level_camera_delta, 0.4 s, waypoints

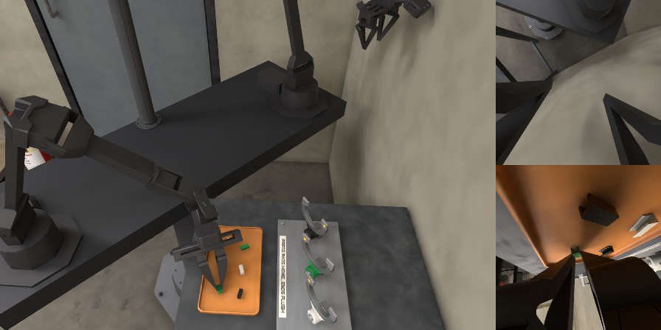R -75 735 382, 26 67 -70, 94 0 34, 8. L 332 453 938, 1 100 3, 72 -3 69, 66. Camera 757, -1 70 72, 100 1 0

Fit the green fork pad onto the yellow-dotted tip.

R502490501500499502492
